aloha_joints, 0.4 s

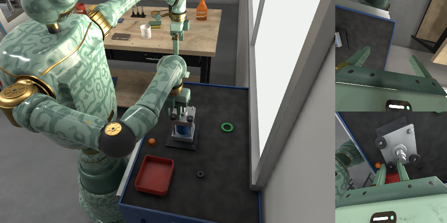R joints 92 17 -85 98 -130 116 138, 425 -27 145, 0 0 -100, 99 -11 0, 30. L joints 123 70 -106 119 144 -118 88, 376 333 222, 0 0 -100, 0 100 0, 110. Torso joints 417. Base. Camera 575 -636 795, -19 68 -71, 97 22 -5
[2.145, 1.225, -1.845, 2.072, 2.510, -2.057, 1.529, 1.00, 1.605, 0.298, -1.483, 1.709, -2.265, 2.030, 2.414, 0.28, 0.417, 0.000, 0.000, 0.000]

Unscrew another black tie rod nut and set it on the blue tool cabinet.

[2.144, 1.225, -1.845, 2.071, 2.510, -2.057, 1.528, 1.00, 1.597, 0.300, -1.486, 1.709, -2.269, 2.023, 2.416, 0.28, 0.417, 0.000, 0.000, 0.000]
